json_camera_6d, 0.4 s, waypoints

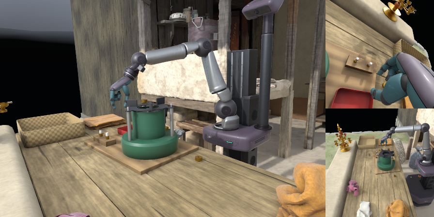R -202 -15 1056, 3 98 19, -90 11 -42, 20, tips 15 23 124, 15 72 126, 6 43 74, -10 40 66, -21 39 60. Base. Camera 347, -4 -98 -19
{"arm": {"position": [-0.202, -0.015, 1.056], "rotation": [0.437, 0.159, -0.885, -0.899, 0.114, -0.423], "gripper": 0.020, "thumb": [0.015, 0.023, 0.124], "index": [0.015, 0.072, 0.126], "middle": [0.006, 0.043, 0.074], "ring": [-0.010, 0.040, 0.066], "little": [-0.021, 0.039, 0.060]}, "base": [0.000, 0.000, 0.000]}

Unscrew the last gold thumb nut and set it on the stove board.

{"arm": {"position": [-0.122, -0.068, 0.993], "rotation": [-0.048, 0.197, -0.979, -0.998, 0.026, 0.054], "gripper": 0.020, "thumb": [0.015, 0.023, 0.124], "index": [0.015, 0.072, 0.126], "middle": [0.006, 0.044, 0.074], "ring": [-0.010, 0.041, 0.065], "little": [-0.021, 0.039, 0.059]}, "base": [0.000, 0.000, 0.000]}
